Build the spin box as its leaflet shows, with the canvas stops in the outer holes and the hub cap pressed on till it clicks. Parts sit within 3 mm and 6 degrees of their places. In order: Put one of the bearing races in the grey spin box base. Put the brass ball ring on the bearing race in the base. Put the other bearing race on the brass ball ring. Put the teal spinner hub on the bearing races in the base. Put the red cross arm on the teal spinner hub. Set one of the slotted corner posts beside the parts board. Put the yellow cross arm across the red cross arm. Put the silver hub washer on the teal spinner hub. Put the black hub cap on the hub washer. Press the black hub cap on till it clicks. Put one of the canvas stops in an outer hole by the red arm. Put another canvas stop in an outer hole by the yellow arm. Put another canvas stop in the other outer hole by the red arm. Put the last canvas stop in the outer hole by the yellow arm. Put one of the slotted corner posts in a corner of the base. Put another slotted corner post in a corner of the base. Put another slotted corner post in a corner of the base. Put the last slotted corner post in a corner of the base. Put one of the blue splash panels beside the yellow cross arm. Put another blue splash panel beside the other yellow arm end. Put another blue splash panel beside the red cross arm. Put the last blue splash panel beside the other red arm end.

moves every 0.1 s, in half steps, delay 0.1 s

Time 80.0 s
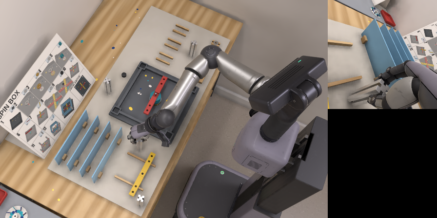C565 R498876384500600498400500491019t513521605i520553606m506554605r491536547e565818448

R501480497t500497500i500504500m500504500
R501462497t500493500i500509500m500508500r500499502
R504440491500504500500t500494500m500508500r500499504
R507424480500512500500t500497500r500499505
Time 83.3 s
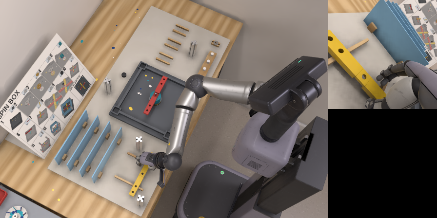C565 R506892363500600500410500544036t512515605i520564606m506564605r492534556e552828421

hold
hold
hold
Rt500506500i500492500m500495500
hold
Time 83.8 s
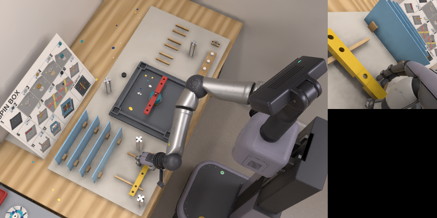C565 R506893363500600500410500544036t512515605i520564606m506564605r492534556e552828421

Rt500506500i500492500m500494500
Rt500506500i500492499m500494500
Rt500505500i500492500m500494500
Rt500501500i500498500m500494500
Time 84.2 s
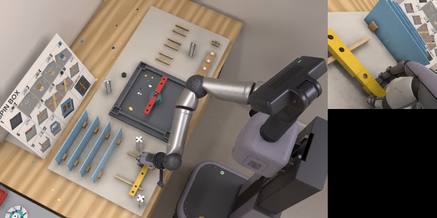C565 R506893363500600500410500544021t512521605i520554606m506557606r492534556e552828421

Ri500499499m500494500
Rt501507498i499494498m499498499
Rt502517495i499490497m499495497r500500498
Rt503525491i498487496m499492495
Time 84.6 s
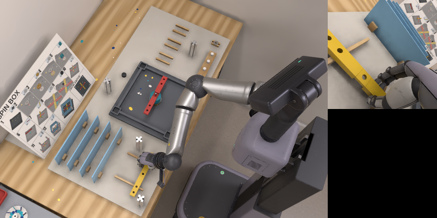C565 R506893363500600500410500544019t512521605i520552606m506552606r492534556e552828421

R502490499t503526491i498486495m500490495r500500497
R502470499i497485495
R501442502500498500500r500500498e498478513
R501410509500496500500r500500498e498460524
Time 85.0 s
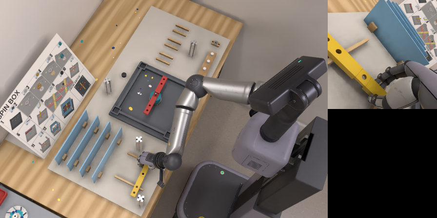C565 R506891363500600500410500544016t512523605i520552606m506553605r492534553e552827421

R501390521500488500500e505446544
R502380538500478500500r500500498e515432563
R503388556500468500500e529432580
R504406570500460500500r500501498e546438596
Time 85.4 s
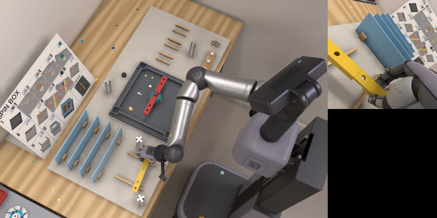C565 R506876366500600500408500539016t512523605i520551606m506552605r492534551e552819428

R503430580500454500500e561454599
R502450582500452500500e569466596
R504468584500452500500r500501498e575476590
R504484584500452500500e579484581
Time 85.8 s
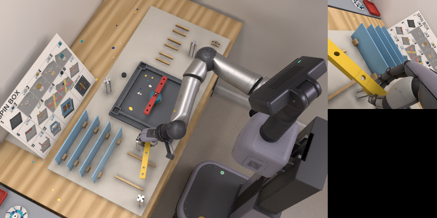C565 R506863378500600500401500516016t512523605i520551606m506552605r492535549e561811443

R504490584500452500500e581490573
R504498584500450500500e580496564
R502502585500450500500
R502504585500450500500
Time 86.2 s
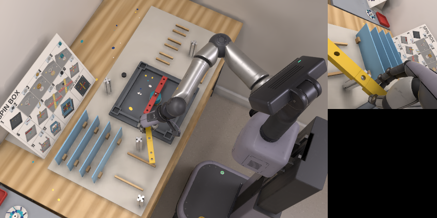C565 R507861392500600500401500489016t512523605i520551606m506552605r491536547e574809456

R502504585500452500500
R502506585500452500500
R501506583501452502500
R501508583501450502500e541514518
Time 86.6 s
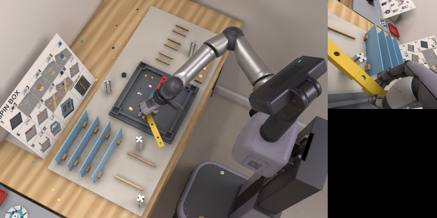C565 R507862406501600500408501462016t512523605i520551606m506552605r491536547e585808463

R502508582501450502500e537520515
R504510584500450500500e524522509
R504512584500450500500e515522505
R502512582500450500500e504526500
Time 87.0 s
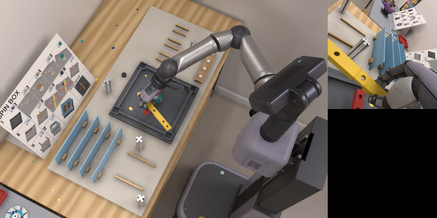C565 R508864420500600500421500438016t512523605i520551606m506552605r491536547e592810465

R503516580500450500500
R502518578500452500500
R502526569500458500500
R502530555500468500500
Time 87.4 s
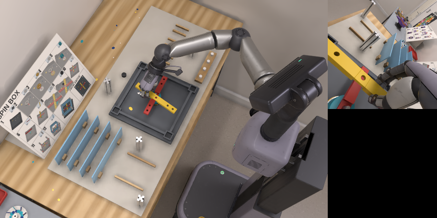C565 R508866434501600500441500419016t512523605i520551606m506552605r491536547e592814465

R502524534501478502500
R503516517
hold
hold
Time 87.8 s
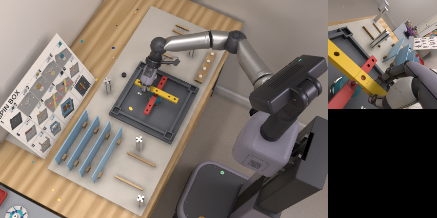C565 R508870441500600500454500411016t512523605i520551606m506552605r491536547e589817464

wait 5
R500498496
hold
hold
R498504497499500494500
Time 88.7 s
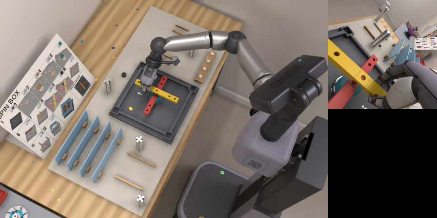C565 R508871442500600500455500411016t512523605i520551606m506552605r491536547e589817464

R495512496496502489500
R493518497494504485500
R493520497494504485500
R496518498
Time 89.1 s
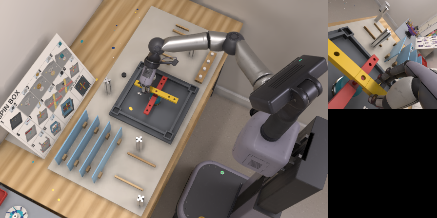C565 R508872441505600498454501411016t512523605i520551606m506552605r491536547e587817463

R498516497
R501514497t505525491m498490496r500501500
R501514497
hold
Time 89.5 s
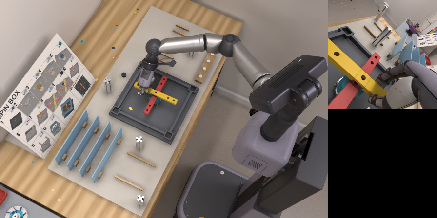C565 R507876441509600496453501412016t512523605i520551606m506552605r491536547e584819461

hold
hold
hold
R501488497
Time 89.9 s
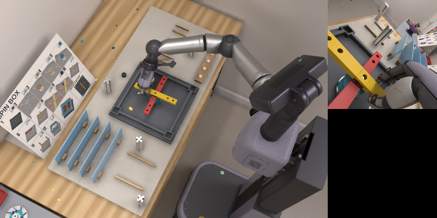C565 R507877441509600496453501412016t512523605i519551606m504552605r491536547e584819461

R501476497
R501466497
R501466497
R506472499505498509500
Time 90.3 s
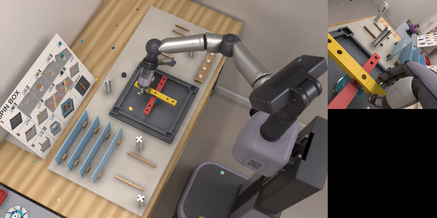C565 R507874441509600496453501412016t513523605i519552606m504552605r491536547e584818461

R509480499507496516500t502525491m500492496e535498516
R509488499507496516500
hold
hold
